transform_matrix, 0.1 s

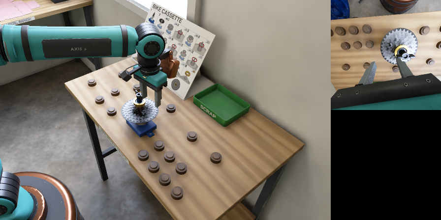R 590 -326 167, 0 0 -100, 0 100 0, 55. Base. Camera 97 -847 789, 54 49 -69, 68 -73 0
matrix: -1.000 0.002 0.002 0.590 0.002 1.000 0.003 -0.326 -0.002 0.003 -1.000 0.167; gripper: 0.055
base: 0.000 0.000 0.000

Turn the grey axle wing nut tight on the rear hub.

matrix: -1.000 0.001 0.001 0.559 0.001 1.000 -0.002 -0.317 -0.001 -0.002 -1.000 0.167
